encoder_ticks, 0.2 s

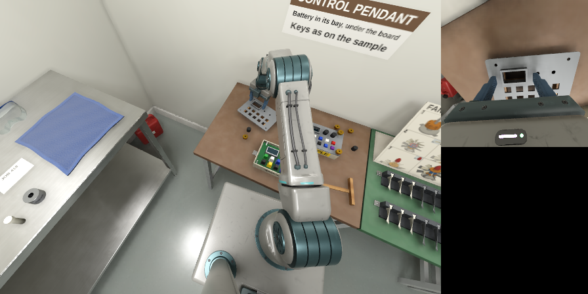R joints -23 65 -8 65 10 50 37, 681 206 49, 0 0 -100, -41 -91 0, 76. Torso joints 572. Base. Camera -15 172 785, 45 16 -88, 33 -94 0
1789,2793,1952,2784,2159,2622,2468,76,572,0,0,2048

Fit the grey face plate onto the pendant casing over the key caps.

1790,2806,1954,2779,2160,2613,2468,76,572,0,0,2048
